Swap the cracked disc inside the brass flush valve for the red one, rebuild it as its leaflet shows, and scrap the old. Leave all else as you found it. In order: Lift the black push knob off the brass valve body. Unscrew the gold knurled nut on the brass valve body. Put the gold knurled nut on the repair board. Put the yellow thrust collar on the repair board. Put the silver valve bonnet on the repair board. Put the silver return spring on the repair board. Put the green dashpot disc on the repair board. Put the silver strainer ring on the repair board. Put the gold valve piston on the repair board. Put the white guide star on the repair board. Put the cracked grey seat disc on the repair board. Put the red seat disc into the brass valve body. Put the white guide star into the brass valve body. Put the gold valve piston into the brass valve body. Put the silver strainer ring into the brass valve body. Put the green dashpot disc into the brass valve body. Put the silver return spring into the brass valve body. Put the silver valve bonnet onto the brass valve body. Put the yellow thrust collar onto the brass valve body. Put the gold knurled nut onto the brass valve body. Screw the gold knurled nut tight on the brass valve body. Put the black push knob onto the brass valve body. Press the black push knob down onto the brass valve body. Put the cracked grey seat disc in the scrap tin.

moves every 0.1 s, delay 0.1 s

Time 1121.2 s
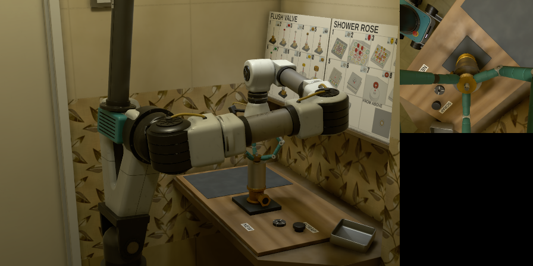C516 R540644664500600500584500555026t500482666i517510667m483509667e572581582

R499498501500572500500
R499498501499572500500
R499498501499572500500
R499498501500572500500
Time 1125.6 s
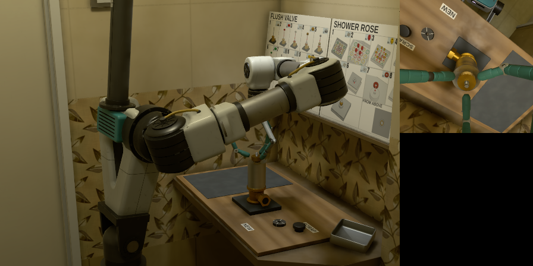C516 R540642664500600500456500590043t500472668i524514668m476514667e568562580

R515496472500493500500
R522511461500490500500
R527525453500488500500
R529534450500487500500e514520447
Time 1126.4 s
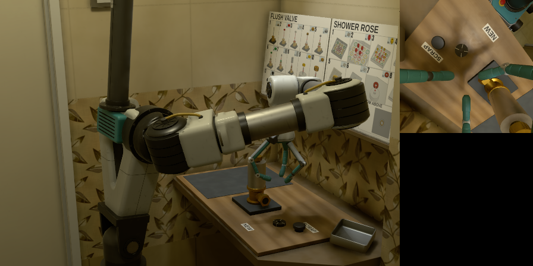C516 R555654637500600500436499577046t500470668i526515668m475515667e574569553

R526544456500487500500
R523543459500488499500
R518536468500490499500
R512527478500493499500
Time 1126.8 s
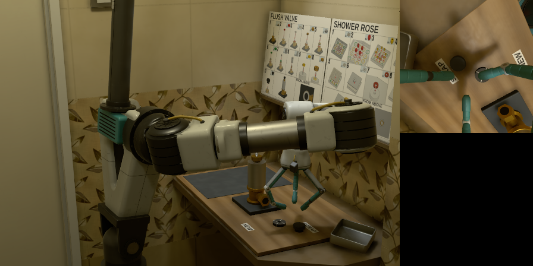C516 R563669622499600500425499566046t500470668i526515668m475515667e575578537

R506515488
hold
R500501499499499500500
hold
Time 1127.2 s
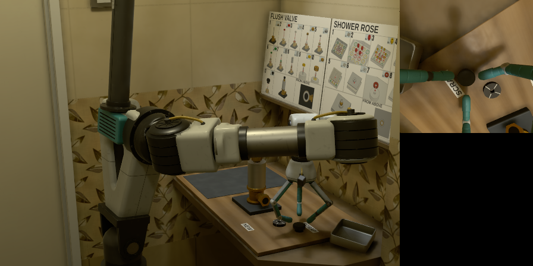C516 R566674618500600501422499563046t500470668i526515668m475515667e574582532

hold
R498499500
R498502500
R498507500
R499511500
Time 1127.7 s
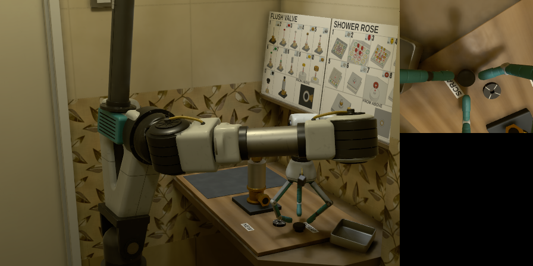C516 R565674618500600500422500562046t500470668i526515668m475515667e574582532

R499512500
R499510500
R499507500
R499505500
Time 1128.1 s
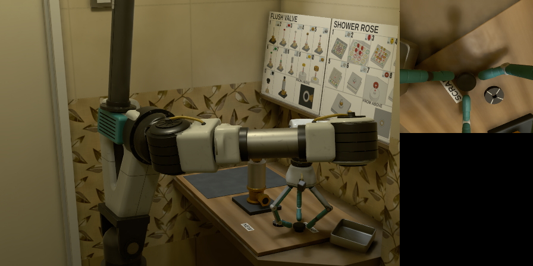C516 R565678618499600500422500562046t500470668i526515668m475515667e574584532

R499503500
hold
hold
Rt500503500i497499500m502499500
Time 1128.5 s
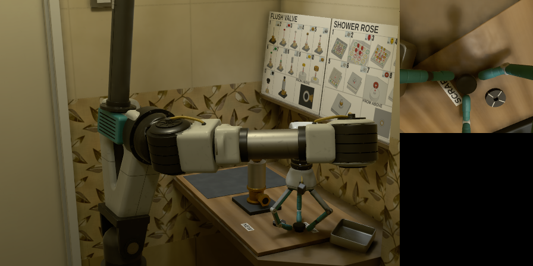C516 R565680618499600500422500562046t500470668i526515668m475515667e574585533

Rt500505500i495497500m504498500
R498499501t500505500
Rt500505500i496497500m504498500
Rt500505500i495497500m504498500
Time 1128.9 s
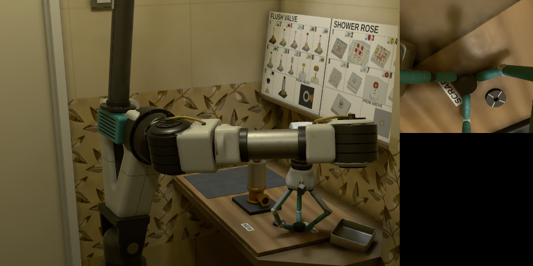C516 R565680618499600500422500562037t500476668i521512668m478513667e574585533

R499499500t500505500m504498500
Rt500501499i499500499m500499500
Rt500503498i497498498m503498498
Rt500505496i494496496m506496496
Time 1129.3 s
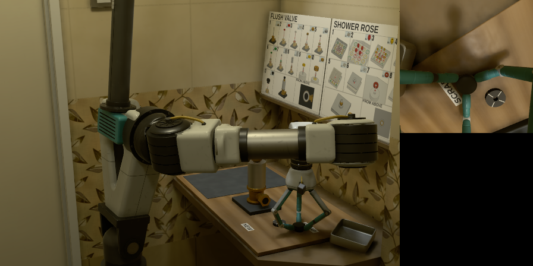C516 R565680618499600500422500562032t500478668i519511668m480512668e574585533

Rt500507497i492495496m508495496
R499498501t500506497
R498492501e499495498
R497484503e499491500
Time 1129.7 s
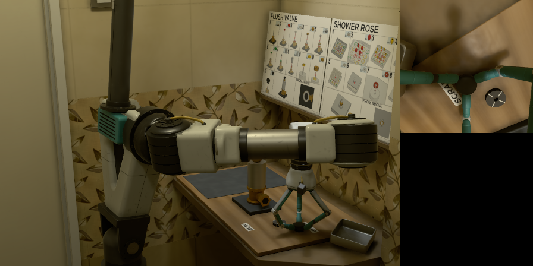C516 R565680618499600500422500562030t500480667i518510667m481511667e574585533

R492473511
R487464520
R482457530
R477454535
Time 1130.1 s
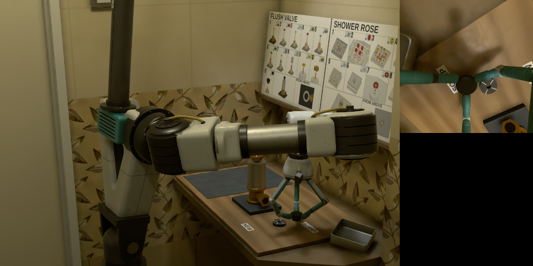C516 R563671622500600500422500562030t500480667i518510667m481511667e574581535

R475453539
R473453541
R473454542e495474542
R472455542
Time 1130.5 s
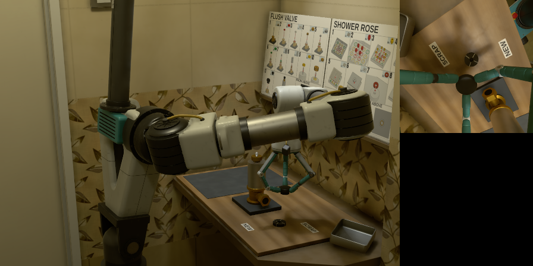C516 R556656635500600500422500562030t500480667i518510667m481511667e575574547

R472456543
R472458544
R472460544
R472463543
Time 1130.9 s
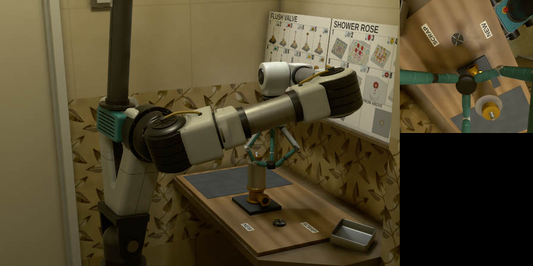C516 R548642650500600499422500562030t500480667i518510667m481511667e573565563

R475470538m508497497
R479480532
R486493521
R492503511
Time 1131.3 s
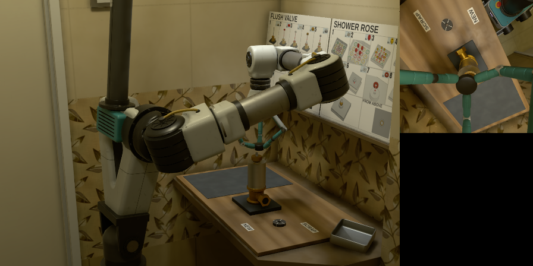C516 R541633662500600499422500562030t500480667i518510667m481512667e568560577

R496506504
R498504501501500500500
hold
hold
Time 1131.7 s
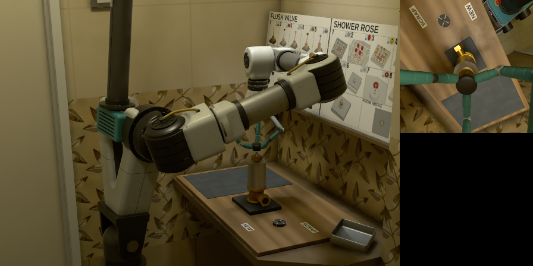C516 R540635664499600500422500562030t500480667i518510667m481512667e568560580

hold
R499501500
R499503500
R499505500
R498505500
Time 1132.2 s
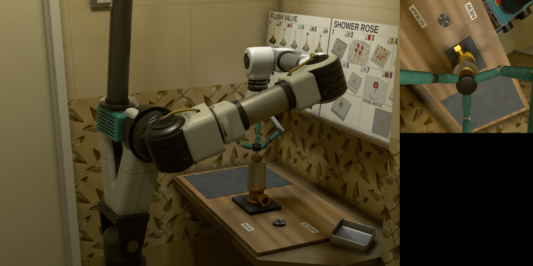C516 R540635664499600500422499562030t500480667i518510667m481512667e568561579

R498506500
R498505500t500504499i494497498m506496498
R499504500t500501499i498499499m502499499
Rt500499500i501500500m500501500
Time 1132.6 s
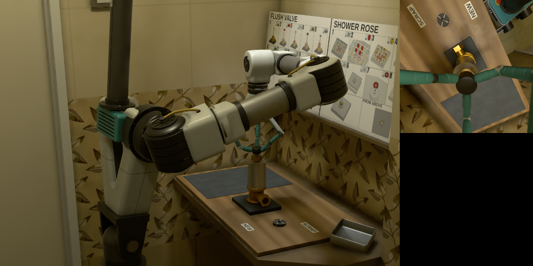C516 R540637664499600500422499562030t500480667i518510667m481512667e568562579

Rt500499500i501501500m499501500
Rt500498500i501501500m498501500
Rt500498500i502501500m498501500
Rt500497500i502501500m498501500
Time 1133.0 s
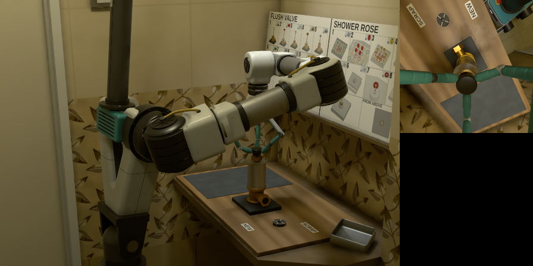C516 R540638664499600500422499562034t500478667i520511667m479513667e568562579

Ri503501500
Rt500498500i502501500
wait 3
R498491501
R498484501t500502501i497499500m502498501
